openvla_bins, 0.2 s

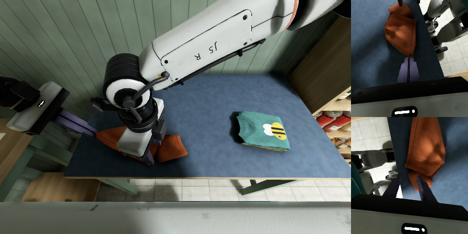R -66 101 404, 0 58 81, 27 -78 56, 50. L -269 51 438, 43 53 73, -16 84 -51, 3. Base. Head 0 54. Camera 480, 0 -58 -81

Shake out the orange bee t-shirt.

121 135 136 128 130 131 100 128 128 128 128 128 128 0 128 128 128 128 128
